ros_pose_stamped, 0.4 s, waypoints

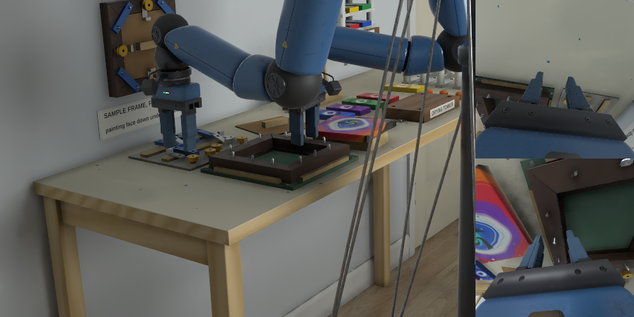R 325 -153 47, 8 -11 -99, 19 98 -9, 46. L 486 103 86, 0 0 -100, 98 -18 0, 46. Base. Camera -394 1396 500, 48 -83 -28, -87 -48 -6
right_pose: {position: {x: 0.3254, y: -0.1531, z: 0.0471}, orientation: {x: 0.092, y: 0.993, z: -0.051, w: 0.046}}
right_gripper: {position: 0.0462}
left_pose: {position: {x: 0.4864, y: 0.1032, z: 0.0860}, orientation: {x: -0.768, y: -0.640, z: -0.002, w: 0.000}}
left_gripper: {position: 0.0456}
base: {forward: 0.0000, left: 0.0000, turn_left: 0.000}

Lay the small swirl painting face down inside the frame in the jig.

right_pose: {position: {x: 0.3246, y: -0.1521, z: 0.0779}, orientation: {x: 0.093, y: 0.996, z: -0.013, w: 0.014}}
left_pose: {position: {x: 0.4865, y: 0.1032, z: 0.0859}, orientation: {x: -0.768, y: -0.640, z: -0.002, w: 0.000}}
base: {forward: -0.0001, left: 0.0001, turn_left: 0.000}
